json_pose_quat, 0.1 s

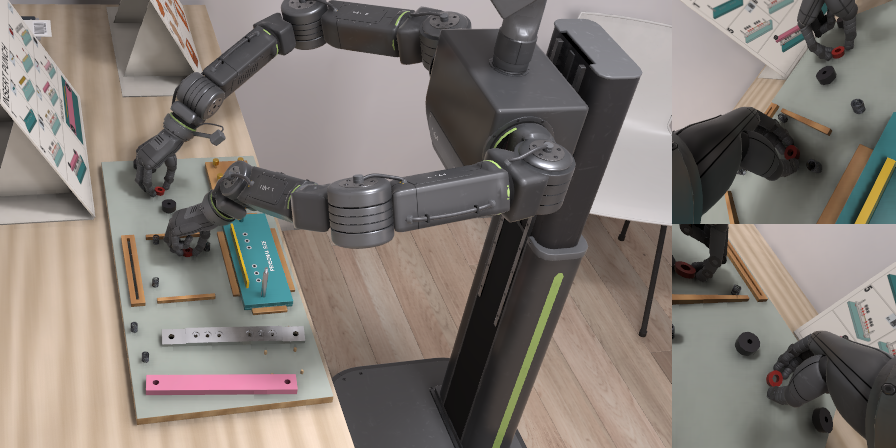R 605 -222 29, 0 0 -100, 93 38 0, 18, tips 12 19 105, 20 51 105, 5 49 105, -8 34 55, -18 33 51. L 573 -36 29, 1 0 -100, -92 39 -1, 16, tips 13 -25 105, 20 -56 107, 5 -51 105, -9 -34 55, -18 -33 50. Base. Camera 827 1305 1208, -29 -73 -62, -96 26 14
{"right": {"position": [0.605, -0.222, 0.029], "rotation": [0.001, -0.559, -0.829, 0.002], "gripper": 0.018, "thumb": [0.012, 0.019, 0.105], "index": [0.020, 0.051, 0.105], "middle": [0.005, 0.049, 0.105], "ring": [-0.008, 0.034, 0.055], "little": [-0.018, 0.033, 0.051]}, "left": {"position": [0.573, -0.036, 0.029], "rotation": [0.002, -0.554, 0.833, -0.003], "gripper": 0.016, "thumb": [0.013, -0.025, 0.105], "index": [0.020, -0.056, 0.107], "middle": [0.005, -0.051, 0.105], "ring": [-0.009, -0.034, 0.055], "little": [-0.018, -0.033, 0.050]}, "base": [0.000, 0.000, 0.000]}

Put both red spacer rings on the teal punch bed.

{"right": {"position": [0.606, -0.222, 0.028], "rotation": [-0.001, -0.559, -0.829, 0.001], "gripper": 0.000, "thumb": [0.013, 0.027, 0.104], "index": [0.020, 0.046, 0.105], "middle": [0.005, 0.044, 0.105]}, "left": {"position": [0.572, -0.037, 0.028], "rotation": [0.000, -0.553, 0.833, 0.000], "gripper": 0.000, "thumb": [0.013, -0.030, 0.105], "index": [0.020, -0.046, 0.106], "middle": [0.005, -0.047, 0.106]}}
